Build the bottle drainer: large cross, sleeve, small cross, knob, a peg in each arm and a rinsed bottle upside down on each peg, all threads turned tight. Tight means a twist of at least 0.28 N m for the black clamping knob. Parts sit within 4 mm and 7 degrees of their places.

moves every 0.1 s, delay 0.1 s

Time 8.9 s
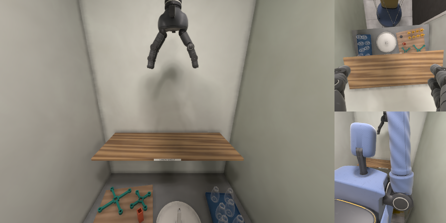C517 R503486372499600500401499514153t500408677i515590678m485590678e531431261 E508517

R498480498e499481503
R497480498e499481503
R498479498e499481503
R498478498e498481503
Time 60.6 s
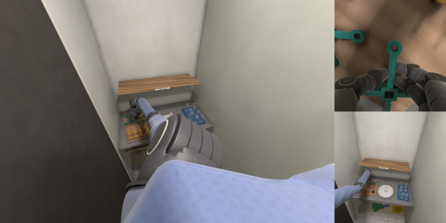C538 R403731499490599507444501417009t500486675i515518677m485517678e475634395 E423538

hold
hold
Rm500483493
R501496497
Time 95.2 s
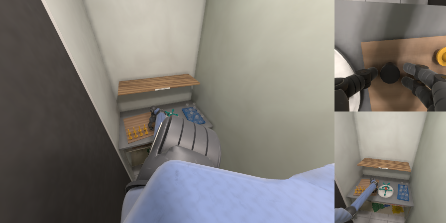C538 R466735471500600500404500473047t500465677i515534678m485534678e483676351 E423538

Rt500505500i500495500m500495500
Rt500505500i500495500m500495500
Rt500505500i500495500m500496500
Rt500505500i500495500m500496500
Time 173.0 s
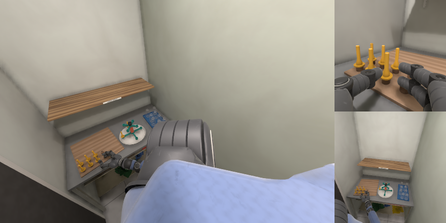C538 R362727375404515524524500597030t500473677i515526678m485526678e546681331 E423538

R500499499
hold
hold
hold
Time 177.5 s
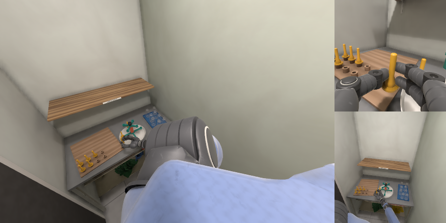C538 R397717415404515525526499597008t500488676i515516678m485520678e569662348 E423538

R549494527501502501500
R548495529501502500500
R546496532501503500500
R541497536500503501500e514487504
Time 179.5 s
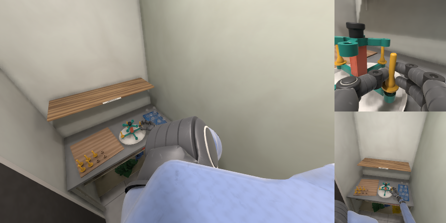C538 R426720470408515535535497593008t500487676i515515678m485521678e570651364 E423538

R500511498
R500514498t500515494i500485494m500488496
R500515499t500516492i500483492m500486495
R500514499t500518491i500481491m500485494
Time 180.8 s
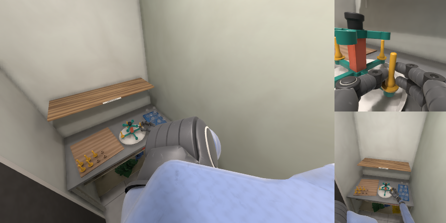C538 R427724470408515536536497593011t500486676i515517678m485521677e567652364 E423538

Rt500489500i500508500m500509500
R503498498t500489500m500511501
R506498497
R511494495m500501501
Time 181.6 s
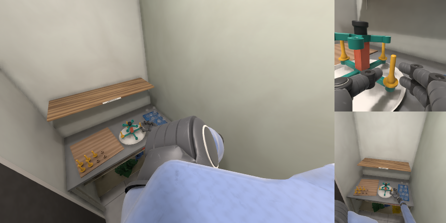C538 R433719466408515536536497593031t500473676i515525678m485528678e577649360 E423538

R498495448500499501500
R484504445500498501500t500500501
R473507447e498514483
R465507451500498501500
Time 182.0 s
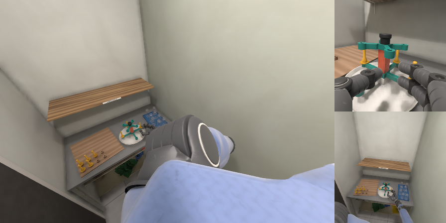C538 R433714447407515535535497594030t500473676i515525678m485526678e586648351 E423538

R461506455500497501500
R457506459500496500500
R454505464500496500500
R452505466499497501500e471519501
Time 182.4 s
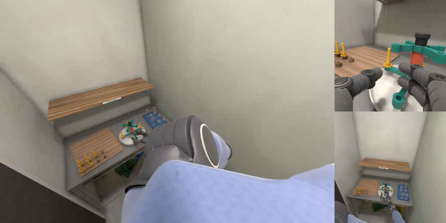C538 R416718427406515532532497595030t500473677i515525678m485526678e581656346 E423538

R450505468499497501500
R449504471499497500500
R448504471499497500500
R449503472499498500500
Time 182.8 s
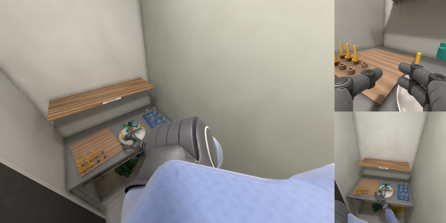C538 R391721412405514527527499596030t500473677i515525678m485526678e563668345 E423538

R449504471499498500500e461519499
R449504469499498500500e461517499
R450505469499498500500
R454505469500498500500
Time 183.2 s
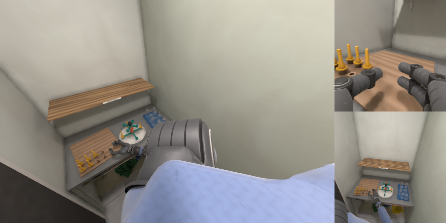C538 R371724401404513525525500597030t500473677i515525678m485526678e550674344 E423538

R458505468500498499500
R469504475
R481501483
R492500491
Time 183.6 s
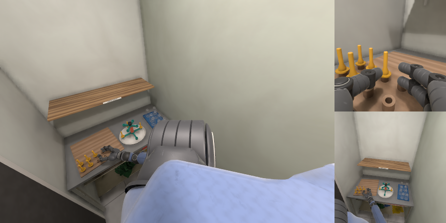C538 R352727388404514522523501597030t500473677i515525678m485526678e535682338 E423538

hold
R501499499
R501498499
R499498499
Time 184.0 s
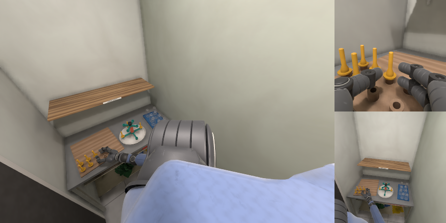C538 R350727386404514522523501597030t500473677i515525678m485526678e534682338 E423538

R493500501
R486502503501499500500
R480504504e477500508
R477504505e474501507
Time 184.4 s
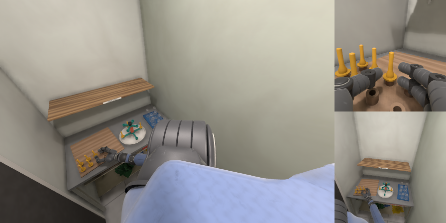C538 R347728387403514522522500598030t500473677i515525678m485526678e530682339 E423538

R480504503e477502504
R486502501
R494499501
hold
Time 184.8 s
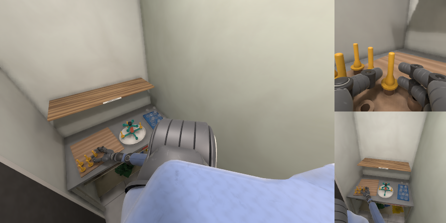C538 R338731389403514521522500598030t500473677i515525678m485526678e521683340 E423538

R501498499
hold
Rt500505500i500495500m500496500
Rt500506500i500494500m500495500
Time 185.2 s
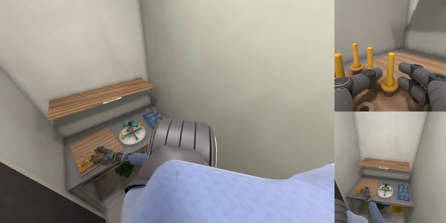C538 R338731389403514521522500598030t500474677i515525678m485525678e521683340 E423538

R499498499t500506500i500494500m500495500
Rt500506500i500494500m500495500
Rt500506500i500494500m500495500
Rt500506500i500494500m500495500
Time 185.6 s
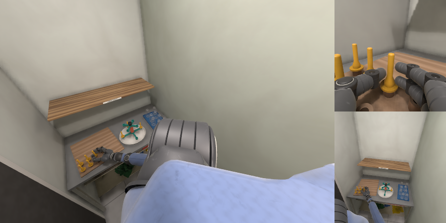C538 R337731389403514522522500598015t500482677i515518678m485520678e520683340 E423538

Rt500501500i500494500m500499500
Rt500502499i500499499m500498499
Rt500510496i500494497m500492497
Rt500518492i500489495m500486495
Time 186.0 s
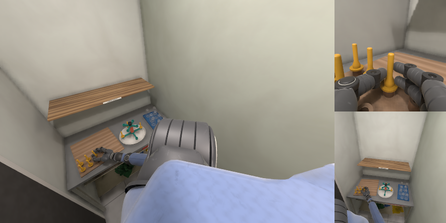C538 R337731389403514522522500598011t500483677i515514678m485519679e520683340 E423538

Rt500523489i500484493m500482493
Rt500521490
Ri500483493
R501499499
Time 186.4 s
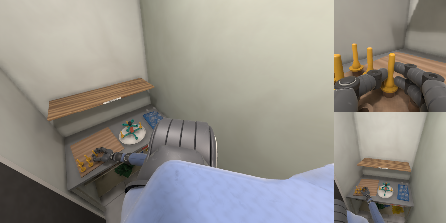C538 R337731389403514522522500598008t500486676i515514678m485518678e520683340 E423538

Ri500484493
R501497499
R501491499
R504483500
R514479505
R525480511500501500500
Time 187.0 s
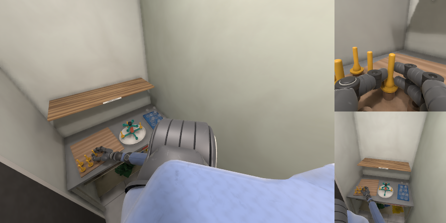C538 R339726390403514522522500598008t500486676i515514678m485518678e525682342 E423538

R536485517
R544491522500502501500e536488509
R548495524500503501500e538487508
R548496524
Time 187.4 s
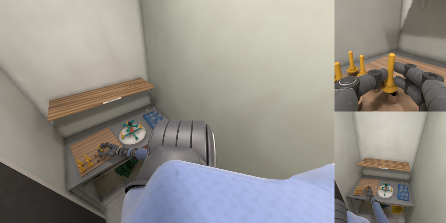C538 R353721397404515523524500597008t500486676i515514678m485518678e536679344 E423538

R550496525500502500500
R550496524500503500500
R549496525501503501500
R549496525501503501500e533484503
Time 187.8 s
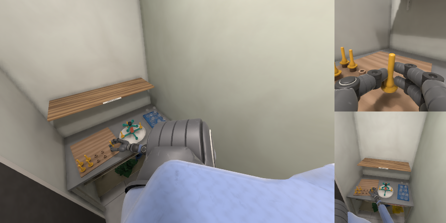C538 R374720408405515527527500596008t500486676i515514678m485518678e553672346 E423538

R549496524500503500500
R550496525500503500500
R549496525500503501500
R549496524e528483500
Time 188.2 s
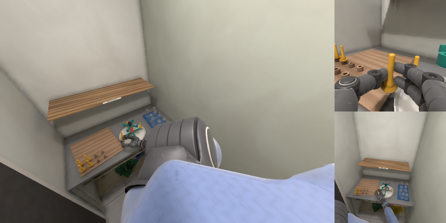C538 R396719420406515531531500595008t500486676i515514678m485518678e568664346 E423538

R546497523500502500500e526482501
R543497522500503500500e522484499
R533497516e516489498
R520498510e509495499
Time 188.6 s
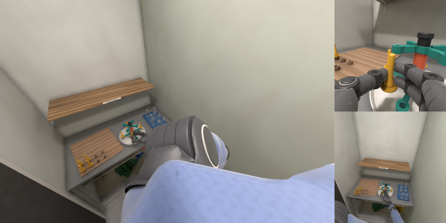C538 R419718431407515534535500594008t500486676i515514678m485518678e582656346 E423538

R509498504500501500500e503499500
R503499500
hold
hold
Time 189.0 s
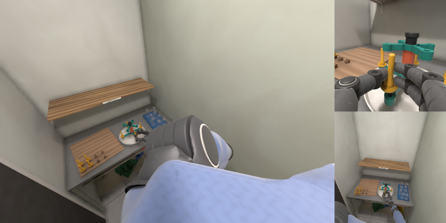C538 R422717433407515535535501594008t500486676i515514678m485518678e583654345 E423538

R498503501502501500500
R498508502503501500500
R498510501502500500500
R499510500
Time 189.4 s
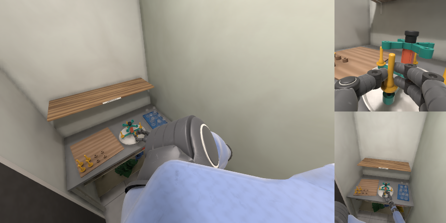C538 R422720434408514536536498593008t500486676i515514678m485518678e581657345 E423538

R500512499
R500515499
R500516500
R499514500
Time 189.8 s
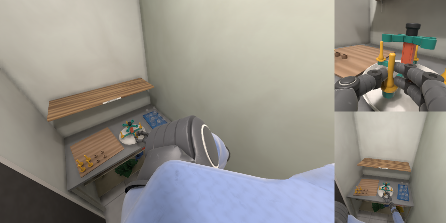C538 R422724434408513536536498593008t500485676i515513678m485517678e579658345 E423538

R499514499
hold
R500513500499500498500
hold
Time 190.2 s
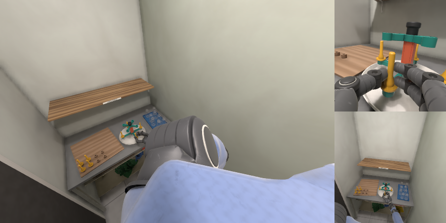C538 R421725436407512536536497593008t500485676i515513678m485517678e577660346 E423538

R500512499t500516493i500488495m500488496
R500504499t500506498i500496499m500496499e501497504
R500497499t500499500i500501500m500501500
R500496499t500498500i500502500m500502500
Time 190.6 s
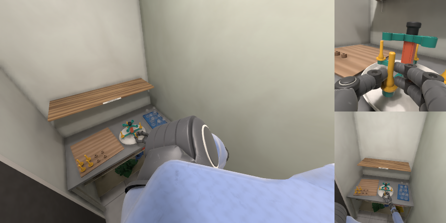C538 R421725435408513536536497593009t500485677i515514678m485518678e578659346 E423538

Rt500497500i500503500m500503500
Rt500497500i500504500m500504500
Rt500490499i500509500m500510500
R502498498t500492500i500508500m500509500
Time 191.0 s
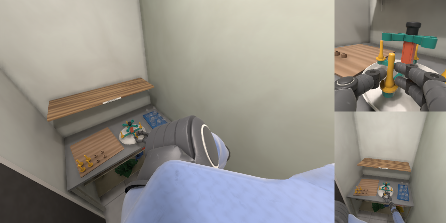C538 R422724434408514536536497593015t500481677i515517678m485521678e580658345 E423538

R505498498i500506500m500504500
R510496496m500499500
R515491493
R521478488
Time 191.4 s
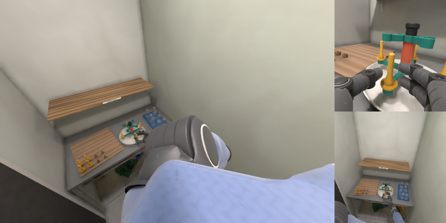C538 R425723433408514536536497593030t500474677i515525678m485527678e582657344 E423538

R520469483500499500500e528480494
R498478474500497501500e512491499
R471494467500496501500e491507501
R457504466500496501500e479517502
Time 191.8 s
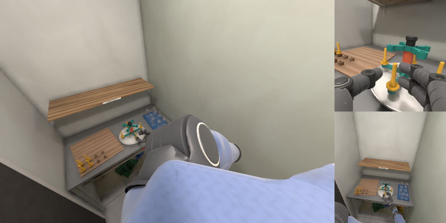C538 R429714426407514534534498594030t500473677i515525678m485526678e591651342 E423538

R454506467500496500500
R455507467500495500500
R456506466500495500500
R456506466499495500500
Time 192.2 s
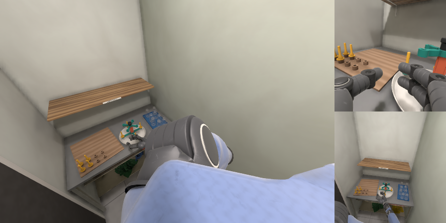C538 R410716411405513528528498596030t500473677i515525678m485526678e582658341 E423538

R457506466500495500500e471516504
R456506466500495500500e470515504
R456506466500496500500e469516502
R456506466499496499500e468516501
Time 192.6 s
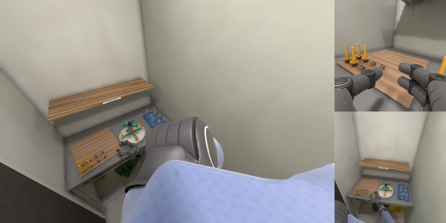C538 R390720396403513522522498598030t500473677i515525678m485526678e569667342 E423538

R457506467499495499500
R457506466500495500500
R458506466500495500500
R459505467500495500500
